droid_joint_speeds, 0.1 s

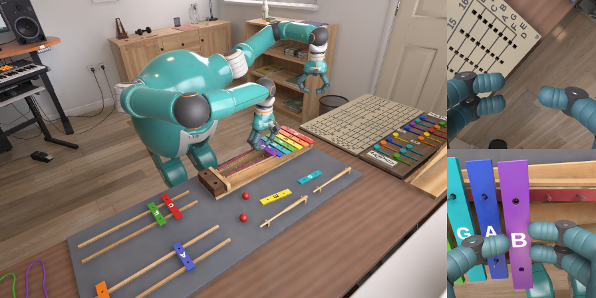R joints 127 26 -83 99 -82 82 15, 388 104 87, -1 0 -100, -10 -99 0, 16, tips 0 -19 130, 12 14 131, -12 14 131. L joints 125 128 -89 122 -74 93 -127, 339 469 173, 0 0 -100, -84 -53 0, 28, tips 0 23 129, 12 -22 130, -12 -22 130. Torso joints 354. Base. Camera 956 -511 662, -66 49 -57, 64 77 -7

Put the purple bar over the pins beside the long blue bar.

[-0.09, -0.04, -0.08, -0.01, -0.11, -0.08, 0.01, 0.99, 0.000, 0.000, 0.000, 0.000, 0.000, 0.000, 0.000, 0.000, 0.000, 0.00, 0.00, 0.00, 0.00, 0.00, 0.00, 0.00, 0.78, 0.000, 0.000, 0.000, 0.000, 0.000, 0.000, 0.000, 0.000, 0.000, 0.000, 0.000, 0.000, 0.00]
